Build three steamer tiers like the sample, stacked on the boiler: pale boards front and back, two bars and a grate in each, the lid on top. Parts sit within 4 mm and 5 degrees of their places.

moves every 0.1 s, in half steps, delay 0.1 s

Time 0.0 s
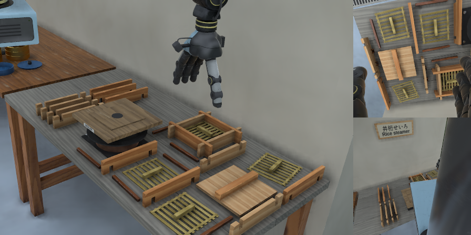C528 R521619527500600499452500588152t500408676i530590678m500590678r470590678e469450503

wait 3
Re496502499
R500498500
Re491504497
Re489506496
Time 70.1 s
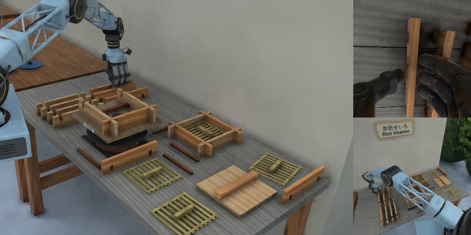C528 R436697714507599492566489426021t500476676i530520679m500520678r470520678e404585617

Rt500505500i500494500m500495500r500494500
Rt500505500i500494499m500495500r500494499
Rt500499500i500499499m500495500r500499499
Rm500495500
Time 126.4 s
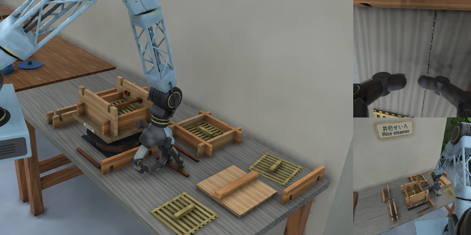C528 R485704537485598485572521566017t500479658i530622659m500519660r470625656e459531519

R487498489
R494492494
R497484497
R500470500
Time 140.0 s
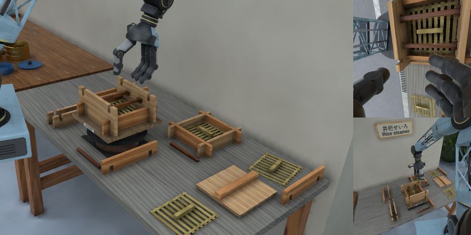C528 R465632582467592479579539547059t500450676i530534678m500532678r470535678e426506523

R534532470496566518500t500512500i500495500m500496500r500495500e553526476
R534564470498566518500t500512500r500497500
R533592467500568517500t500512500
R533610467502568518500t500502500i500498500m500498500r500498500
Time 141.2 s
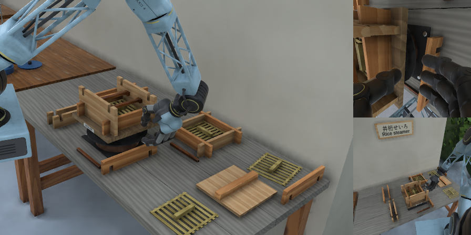C528 R483681566451573548550569447032t500470675i530525678m500525678r470525678e463534500

R501506498t500501500i500501500m500501500r500501500e503504486
Rt500501500i500501500m500501500r500501500e499500491
hold
R498502499
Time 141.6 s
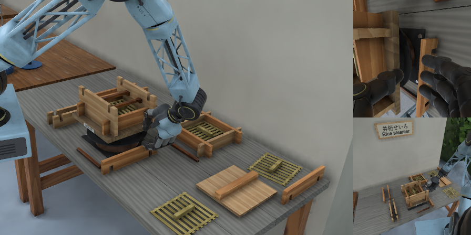C528 R484683565454572551547569445029t500472675i530525678m500525678r470525678e464535496

R496506501
R494514500
R488520498
R482526496
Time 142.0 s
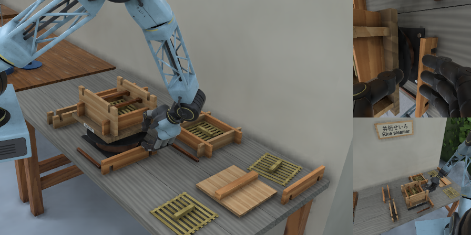C528 R483684565454572551547569445029t500472675i530525678m500525678r470525678e465536496

R477530494501498498500
R474532495
R472532494
R476532496
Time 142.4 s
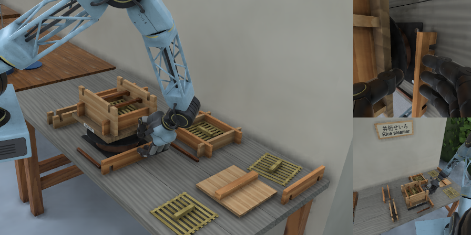C528 R479690564454572551548569446029t500472675i530525678m500525678r470525678e467539495

R480530495
R484528497
R491522497
R496518499
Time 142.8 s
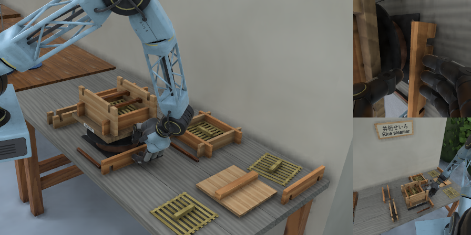C528 R474696563454572551548569446029t500472675i530525678m500525678r470525678e470542494

R500512500
R500508500
R503502497
R507500492
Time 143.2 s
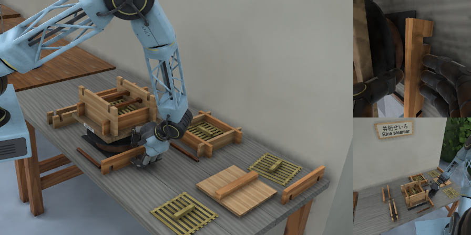C528 R474699563454572551548569446029t500472675i530525678m500525678r470525678e471544494

R514496486
R515496482
R517498481
R518502479
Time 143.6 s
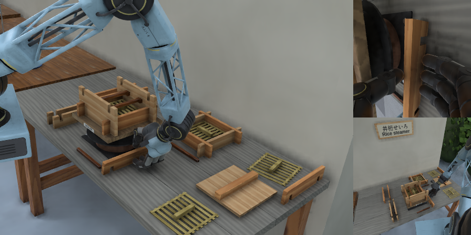C528 R476699561454573551548569446029t500472675i530525678m500525678r470525678e471544493

R517506481
R514508484
R510512489
R506512494
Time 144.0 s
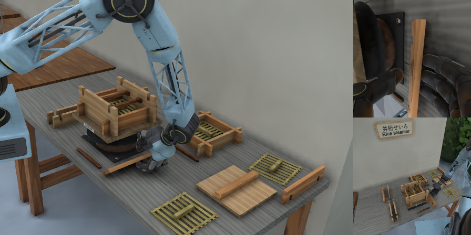C528 R480700557454572551548569446029t500472675i530525678m500525678r470525678e472546492

R500510500
R496506505
R494502506
R497500503
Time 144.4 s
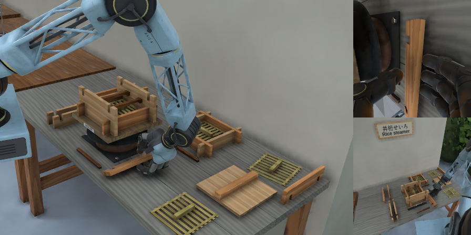C528 R480702556454572551548569446029t500472675i530525678m500525678r470525678e473547491

hold
hold
Rt500502500i500497500m500497500r500497500
Rt500504500i500496500m500496500r500495500
Rm500496500
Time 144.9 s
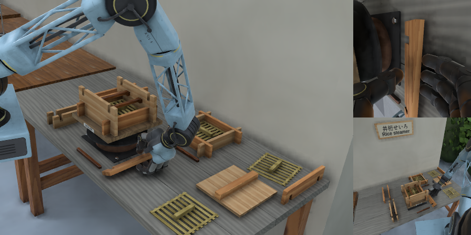C528 R480702557454573551548569446029t500473675i530525678m500525678r470525678e473547492

Rt500504500i500496500m500495500r500495500
Rt500504500i500496500m500496500r500495500
Ri500496500m500496500r500495500
Rt500504500i500496500m500495500r500495500
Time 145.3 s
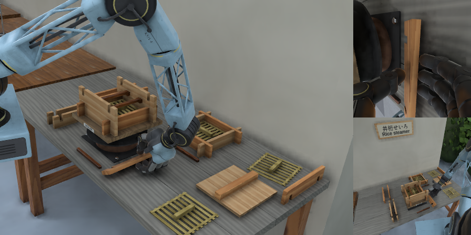C528 R480702557454573551548569446019t500477675i530520678m500520678r470520678e473547491

Rt500504501i500496501r500495500
Ri500496500m500495500r500495499
Rt500499500i500495500m500495500r500499499
Ri500494500m500501500
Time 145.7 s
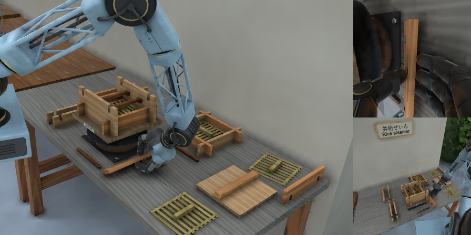C528 R480702557454573551548569446012t500480676i530516678m500516678r470516679e473547491

Rt500504499i500499500m500499500r500498500
Rt500510497i500499499m500497499r500496499
Rt500515495i500497497m500493497r500493498
R500494500t500515494i500494497m500492497r500492497
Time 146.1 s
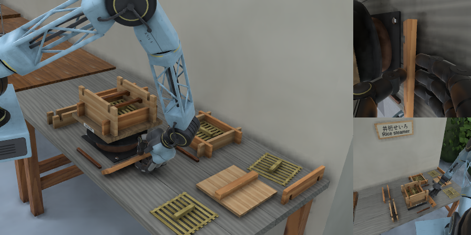C528 R480702557454572551548569446011t500480676i530514679m500515678r470515678e473547492

R500482500i500493497
R500458500
R500428500t500513495
R500406500r500492497
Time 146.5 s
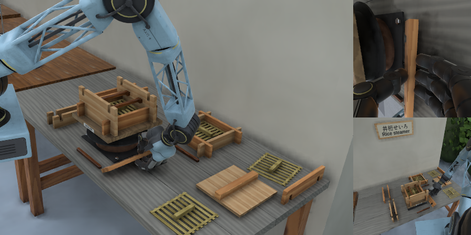C528 R480698557454573551548569446009t500482676i530514678m500514678r470514678e471544492

R500396500
R500394500502500501500
R500394500
R500396500
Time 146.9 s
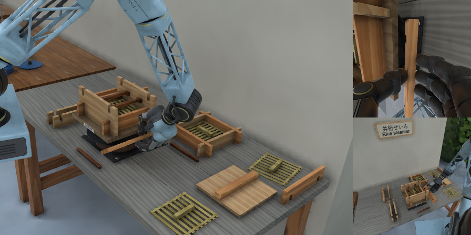C528 R480678557455573551548568445009t500482676i530514678m500514678r470514678e459529493

R500396500
R499396504496500499500
R497394514492500493500
R492400529482500485500e401432527
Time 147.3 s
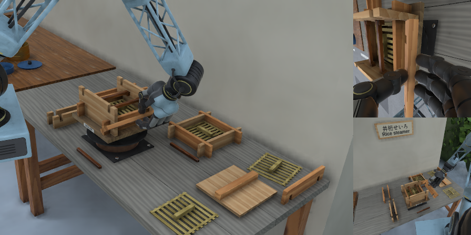C528 R480657557456574551549568445009t500482676i530514678m500514678r470514678e444515494

R488412540472498477500e393434528
R485424548464498470500e391442532
R483444553459498466500e404454536
R483466555458500464500e425466537
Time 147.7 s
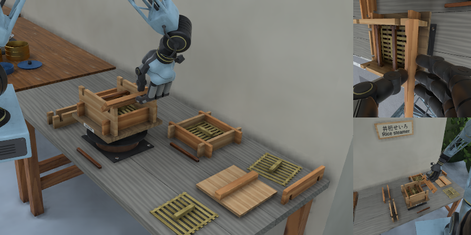C528 R478639564468588536558548434009t500482676i530514678m500514678r470514678e422502500

R484482558458498464500e446480538
R484498556460498464500e471492539
R485510554461498465500e494500540
R488520545470500470500e508504543
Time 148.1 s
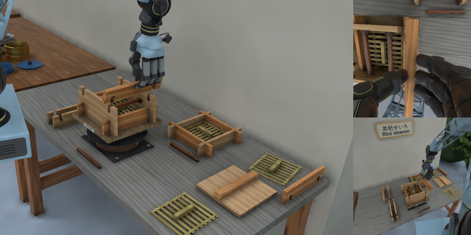C528 R475634574492599508566511426009t500482676i530514678m500514678r470514678e411497508

R491524531479500480500e509508541
R495522515487500489500e506508532
hold
R500504500
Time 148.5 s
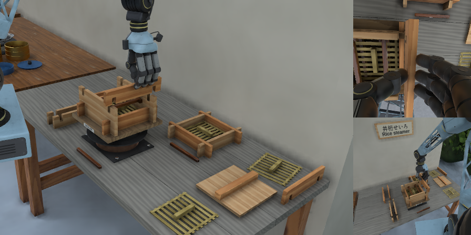C528 R474638580507599492566490426009t500481676i530514678m500514678r470514678e412498515

hold
hold
hold
R498498499
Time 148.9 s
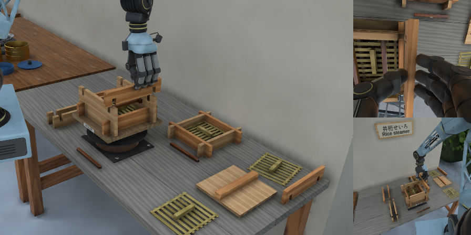C528 R474639580508599491566488426009t500481676i530514678m500514678r470514678e412499516

R500494500
R500492500
R500490500
R500488500
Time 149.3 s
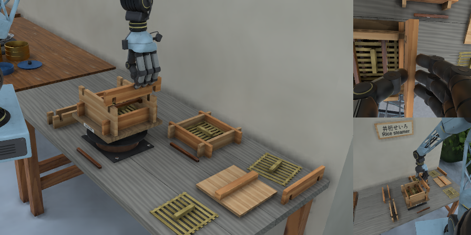C528 R474638580508599491566488426009t500481676i530514678m500514678r470514678e412498516

R500488500
R501490498i500494498r500491496
hold
hold
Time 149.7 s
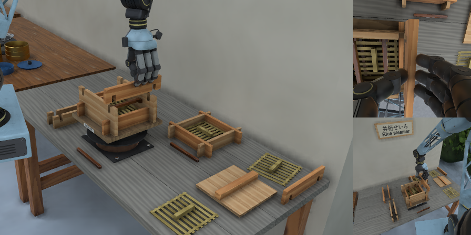C528 R474636580508599491566488426009t500481676i530514678m500514678r470514678e410498515

hold
R504484512
R510470531
R521470567
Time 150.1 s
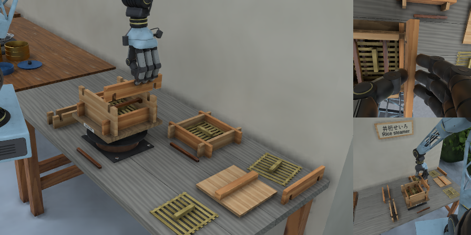C528 R474635581508599491566488426009t500481676i530514678m500514678r470513677e410498515

R532484601498500499500
R543496625
R543500636499500497500e578552572
R543500636499500496500e574558579
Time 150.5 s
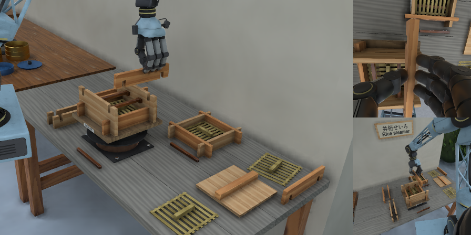C528 R480630599508599490566487426009t500481676i530514678m500514678r470513677e419503524

R543502636e566562585
R545510637499500496500e558570593
R543520636e555580598
R543546625
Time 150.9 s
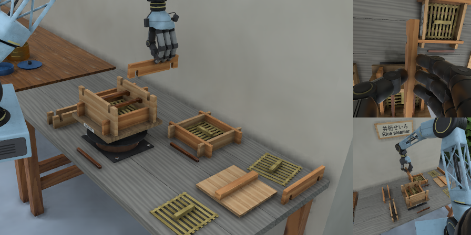C528 R491631631510599488565485426009t500481676i530514678m500514678r470513677e434516541

R538568615501498496500
R532590596499498496500
R525602574
R518610546e529574550
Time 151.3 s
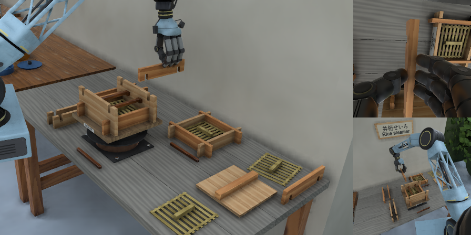C528 R498646653511599487566483427009t500481676i530514678m500514678r470513677e443535562

R510612519e526556528
R504612501e523546519
R501612498e519544517
R501608498503500499500e519546519
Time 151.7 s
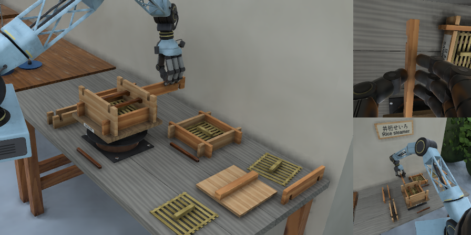C528 R500666657511599487566483427009t500481676i530514678m500514678r470513677e449549571

R501602496e519548517
R501580498e514540515
R502550501
R500522500
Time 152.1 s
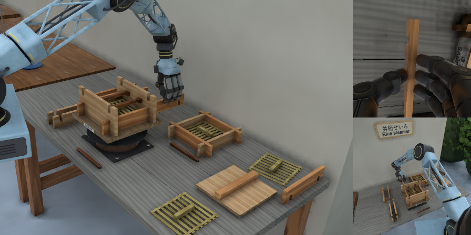C528 R500688657512599488566483427009t500481676i530514678m500514678r470513677e452559575

hold
hold
hold
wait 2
R500502500
